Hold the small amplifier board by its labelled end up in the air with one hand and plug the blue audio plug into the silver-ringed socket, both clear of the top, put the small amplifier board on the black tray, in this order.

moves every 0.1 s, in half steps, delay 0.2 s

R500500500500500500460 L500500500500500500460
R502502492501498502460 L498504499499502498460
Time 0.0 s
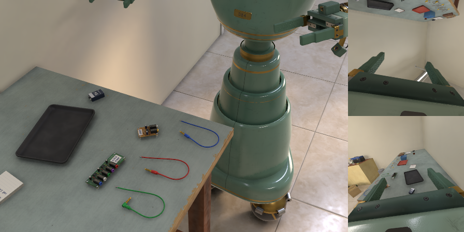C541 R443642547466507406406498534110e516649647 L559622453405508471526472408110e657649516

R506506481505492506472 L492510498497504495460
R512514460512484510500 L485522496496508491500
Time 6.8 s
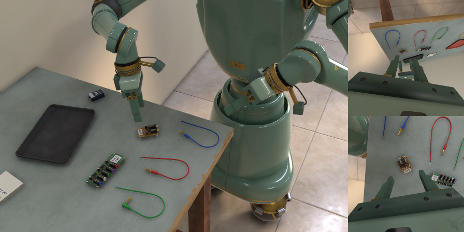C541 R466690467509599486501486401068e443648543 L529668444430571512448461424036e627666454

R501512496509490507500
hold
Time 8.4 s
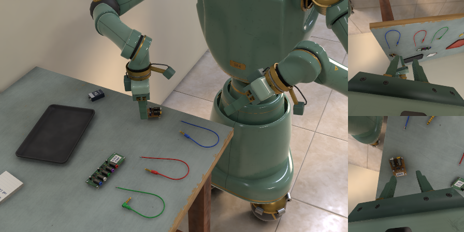C541 R468698483499600499503499400053e440649548 L529668444430570512448461424036e627666454

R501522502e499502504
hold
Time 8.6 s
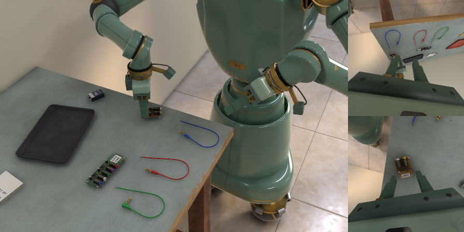C541 R468702486499600500502500400053e439651550 L529668444430570512448461424036e627666454

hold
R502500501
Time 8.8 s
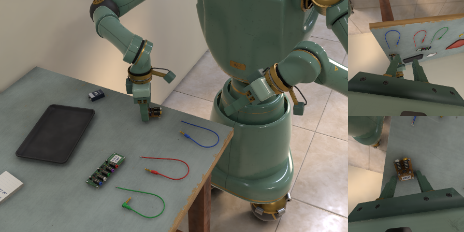C541 R468704486500600501501501400053e439652551 L529668444430570512448461424036e627666454

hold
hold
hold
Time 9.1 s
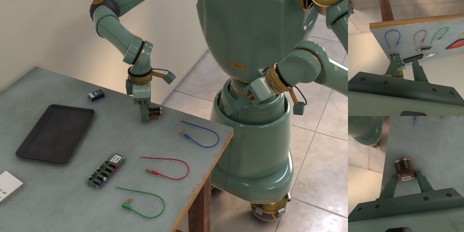C541 R468705486500600501501501400053e439652551 L529668444430570512448461424036e627666454

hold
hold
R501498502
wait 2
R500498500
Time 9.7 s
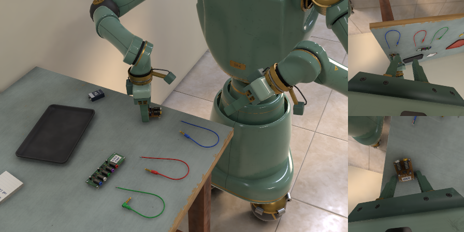C541 R468705486500600501501501400053e439652551 L529668444430570512448461424036e627666454

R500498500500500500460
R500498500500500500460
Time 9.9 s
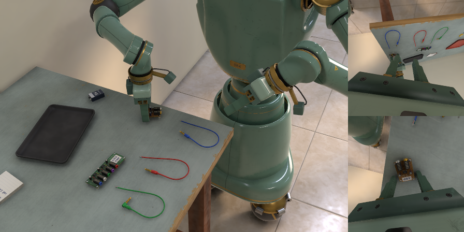C541 R468705486500600501501501400053e439652551 L529668444430570512448461424036e627666454

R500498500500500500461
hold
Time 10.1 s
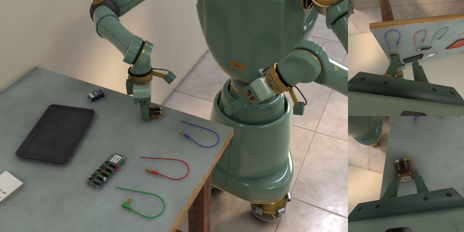C541 R468704486500600501501501400039e439652551 L529668444430570512448461424036e627666454

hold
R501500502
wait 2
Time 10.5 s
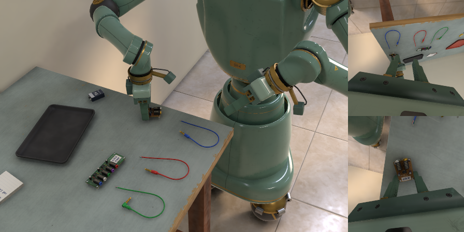C541 R468704486500600501501501400039e439652551 L529668444430570512448461424036e627666454

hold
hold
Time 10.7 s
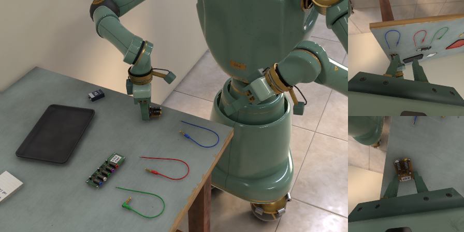C541 R468705486500600501501501400039e439652551 L529668444430570512448461424036e627666454

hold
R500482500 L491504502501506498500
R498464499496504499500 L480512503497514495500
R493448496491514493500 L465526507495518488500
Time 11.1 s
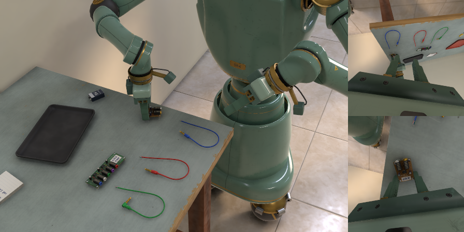C541 R468704486500600501501501400039e439652551 L529669444430571512447461424036e627666454

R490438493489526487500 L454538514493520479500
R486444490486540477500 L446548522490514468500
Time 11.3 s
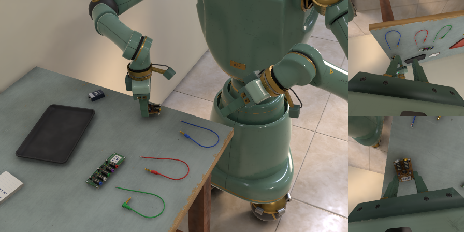C541 R468700486501600499499499400039e438650551 L526670444433572516442462428036e624666453

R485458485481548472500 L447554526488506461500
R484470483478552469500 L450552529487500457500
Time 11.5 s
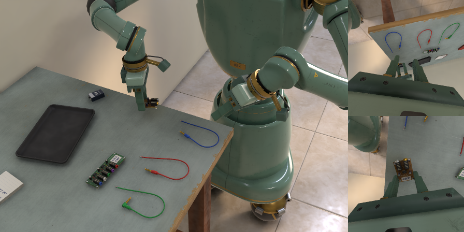C541 R467693485506600494487495401039e437648553 L521675446441578519434466433036e617666452

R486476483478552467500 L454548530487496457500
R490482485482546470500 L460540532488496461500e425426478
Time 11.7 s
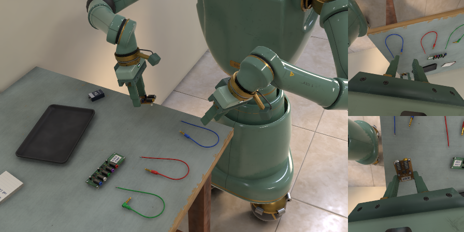C541 R465689483515598485469490406039e436650557 L515681449453587516428473436036e608663449

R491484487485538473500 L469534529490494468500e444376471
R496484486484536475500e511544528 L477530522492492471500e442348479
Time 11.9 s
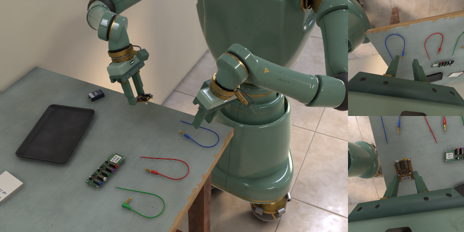C541 R464687481522594474450488414039e435655561 L510686452468594512426482436036e598660448

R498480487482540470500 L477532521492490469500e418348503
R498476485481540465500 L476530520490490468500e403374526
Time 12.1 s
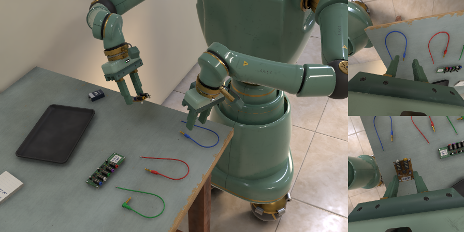C541 R463685480527590465438489422039e435659564 L507690455479597508425489435036e591648445

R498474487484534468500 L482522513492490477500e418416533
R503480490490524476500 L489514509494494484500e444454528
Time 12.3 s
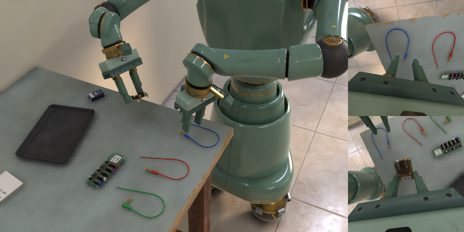C541 R463683478531584455426491433039e437664568 L504694457490599504426496432036e583632445

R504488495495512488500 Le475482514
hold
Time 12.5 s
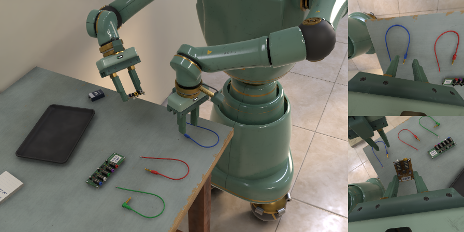C541 R462681477534578447418496442039e438668570 L502696458498600501429499430036e574622449

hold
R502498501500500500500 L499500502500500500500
